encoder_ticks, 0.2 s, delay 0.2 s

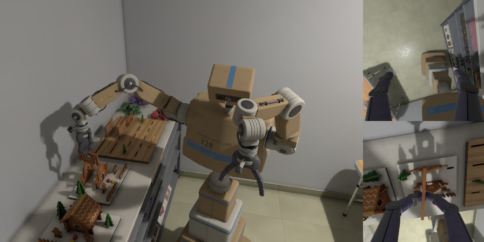R joints -35 144 -13 73 -39 56 -74, 368 -598 221, -3 0 -100, -99 -11 3, 1, tips 0 -9 145, 0 8 146. L joints 155 -2 -144 72 -71 75 -127, 399 187 401, 0 0 -100, 0 -100 0, 126, tips 0 75 146, 0 -74 147. Torso joints 539. Base. Camera 1151 321 1094, -77 -39 -51, -47 88 3
1652,3682,1901,2875,1599,2688,1209,1,0,-9,145,0,8,146,3807,2030,409,2870,1237,2905,601,126,0,75,146,0,-74,147,539,0,0,2048

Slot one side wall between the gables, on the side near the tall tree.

1584,3663,1926,2884,1671,2628,1163,0,0,2,140,0,-9,137,3808,2031,409,2871,1237,2906,601,126,0,75,146,0,-74,147,539,0,0,2048
